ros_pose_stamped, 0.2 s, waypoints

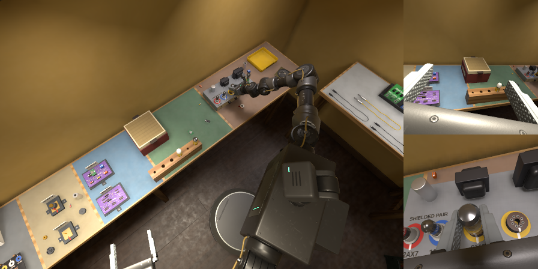R 517 -660 112, 73 -29 -62, -36 -93 0, 27. L 465 381 511, 73 -64 -24, -67 -75 -3, 110. Base. Camera 280 246 1279, 20 -37 -91, -88 -47 1
right_pose: {position: {x: 0.5173, y: -0.6602, z: 0.1123}, orientation: {x: 0.886, y: -0.167, z: 0.425, w: 0.081}}
right_gripper: {position: 0.0271}
left_pose: {position: {x: 0.4654, y: 0.3808, z: 0.5111}, orientation: {x: 0.734, y: -0.289, z: 0.578, w: 0.209}}
left_gripper: {position: 0.1100}
base: {forward: 0.0000, left: 0.0000, turn_left: 0.000}

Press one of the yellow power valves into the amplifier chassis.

right_pose: {position: {x: 0.5170, y: -0.6615, z: 0.0962}, orientation: {x: 0.890, y: -0.166, z: 0.417, w: 0.079}}
right_gripper: {position: 0.0008}
left_pose: {position: {x: 0.4681, y: 0.3778, z: 0.5111}, orientation: {x: 0.735, y: -0.289, z: 0.577, w: 0.209}}
